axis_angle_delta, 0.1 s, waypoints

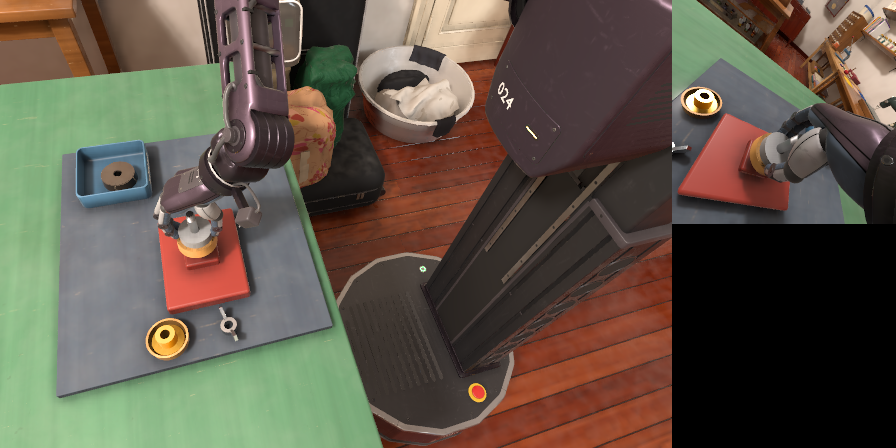R 515 -65 105, 0 0 -100, 96 -27 0, 39, tips 13 13 104, 20 65 105, 6 64 105, -9 36 47, -18 35 43. Base. Camera 473 302 653, -24 -50 -83, -95 28 10

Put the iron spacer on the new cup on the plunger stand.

position: 0.0 -0.1 -0.1; rotation: 0.08 -0.51 -0.85 0.5; gripper: 4.7; thumb: 0.0 -0.5 0.0; index: 0.0 0.5 0.0; middle: 0.0 0.4 0.0; ring: 0.0 -0.1 0.0; little: 0.1 -0.1 0.1
base: 0.0 0.0 0.0
